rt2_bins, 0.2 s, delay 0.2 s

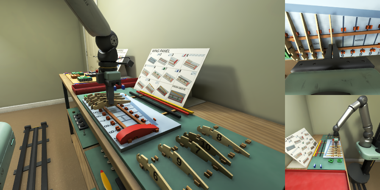R 457 81 59, 0 0 -100, -1 -100 0, 3. Camera 265 -420 250, 54 78 -30, 82 -57 1

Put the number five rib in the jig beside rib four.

0 128 128 124 128 128 128 255
